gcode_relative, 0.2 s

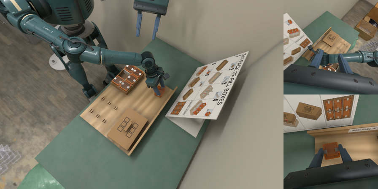R 658 96 61, 49 14 -86, 29 -96 1, 49. L 539 54 375, 37 -52 -77, -81 -58 0, 48. Camera 807 -271 739, -26 35 -90, 70 71 8

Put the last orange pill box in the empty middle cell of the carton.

T1 G91 G1 X-0.6 Y-0.5 Z20.0 A0.0 B-0.1 C0.3 S38.8
